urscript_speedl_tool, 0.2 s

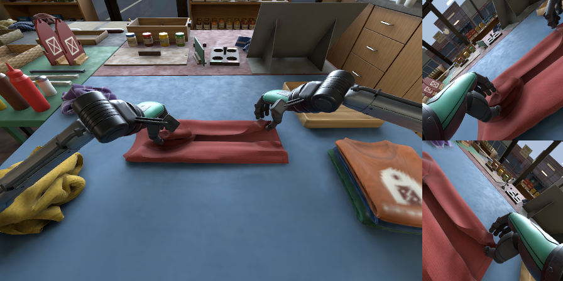R 164 349 429, -7 98 18, -40 -19 90, 35, tips 15 22 124, 21 72 125, 4 71 125, -13 72 122, -28 71 109. L -136 339 363, 4 97 22, -13 22 -97, 34, tips 15 -22 124, 21 -72 126, 4 -71 125, -13 -71 121, -28 -74 109. Base. Head 0 30. Camera 379, 0 71 70, 100 0 0

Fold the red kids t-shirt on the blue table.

speedl(in_tool([0.004, -0.018, -0.004, 0.40, 0.00, 0.12]), a=5) # right
rq_move(160) # right
set_thumb([0.001, 0.006, 0.000]) # right
set_index([0.000, 0.000, 0.000]) # right
set_middle([0.000, 0.000, 0.000]) # right
set_ring([0.000, 0.000, 0.000]) # right
set_little([0.000, 0.007, 0.000]) # right
speedl(in_tool([0.006, 0.020, 0.000, -0.41, 0.00, -0.01]), a=5) # left
rq_move(162) # left
set_thumb([0.000, 0.000, 0.000]) # left
set_index([0.000, 0.000, 0.000]) # left
set_middle([0.000, 0.000, 0.000]) # left
set_ring([0.000, 0.000, 0.000]) # left
set_little([0.000, 0.000, 0.000]) # left
set_base([0.000, 0.000, 0.00])
set_head([0.00, 0.00])
